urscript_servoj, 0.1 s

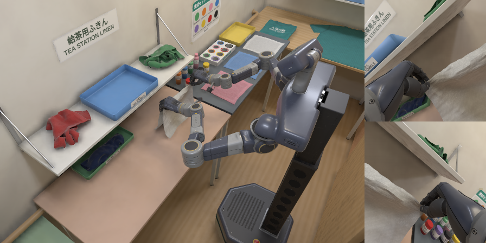R joints 44 80 -100 102 2 -61 90, 634 -159 205, 60 -3 -80, 80 -4 60, 0, tips 15 39 125, 21 50 126, 4 50 125, -13 47 122, -28 49 109. L joints 37 82 -100 97 4 -57 90, 649 109 204, 60 -3 -80, -80 4 -60, 0, tips 16 -44 122, 20 -59 125, 4 -56 125, -12 -52 121, -28 -53 110. Torso joints 611. Base. Camera -21 1040 1279, 36 -60 -72, -86 -52 0
servoj([0.7691, 1.3908, -1.7369, 1.7724, 0.0373, -1.0662, 1.5622]) # right
rq_move(255) # right
set_thumb([0.015, 0.039, 0.125]) # right
set_index([0.021, 0.050, 0.126]) # right
set_middle([0.004, 0.050, 0.125]) # right
set_ring([-0.013, 0.047, 0.122]) # right
set_little([-0.028, 0.049, 0.109]) # right
servoj([0.6447, 1.4323, -1.7478, 1.6858, 0.0765, -0.9940, 1.5776]) # left
rq_move(255) # left
set_thumb([0.016, -0.044, 0.122]) # left
set_index([0.020, -0.059, 0.125]) # left
set_middle([0.004, -0.056, 0.125]) # left
set_ring([-0.012, -0.052, 0.121]) # left
set_little([-0.028, -0.053, 0.110]) # left
set_torso([0.611])
set_base([0.000, 0.000, 0.0000])

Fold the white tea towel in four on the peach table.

servoj([0.7720, 1.3847, -1.7258, 1.7881, -0.0288, -1.0804, 1.5807]) # right
set_thumb([0.019, 0.068, 0.112]) # right
set_index([0.019, 0.034, 0.119]) # right
set_middle([0.005, 0.044, 0.122]) # right
set_ring([-0.013, 0.048, 0.122]) # right
set_little([-0.028, 0.050, 0.109]) # right
servoj([0.6603, 1.4359, -1.7467, 1.7073, 0.0037, -1.0028, 1.6100]) # left
set_thumb([0.018, -0.060, 0.114]) # left
set_index([0.020, -0.045, 0.120]) # left
set_middle([0.004, -0.051, 0.122]) # left
set_little([-0.028, -0.054, 0.110]) # left
set_base([0.000, 0.000, -0.0001])
